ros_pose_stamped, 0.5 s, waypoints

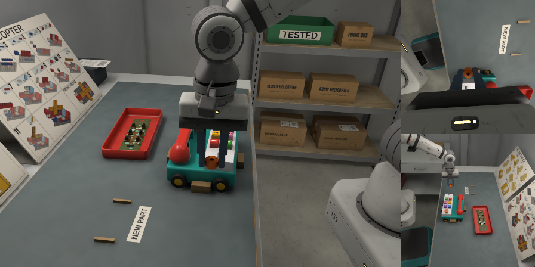R 472 9 123, 0 0 -100, 99 -16 0, 24. Camera 547 510 464, -9 -86 -49, -100 10 2
pose: {position: {x: 0.4716, y: 0.0089, z: 0.1235}, orientation: {x: -0.761, y: -0.648, z: 0.001, w: 0.002}}
gripper: {position: 0.0240}

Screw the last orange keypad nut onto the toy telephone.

pose: {position: {x: 0.4521, y: -0.0526, z: 0.1284}, orientation: {x: -0.327, y: -0.945, z: 0.000, w: 0.004}}
gripper: {position: 0.0162}
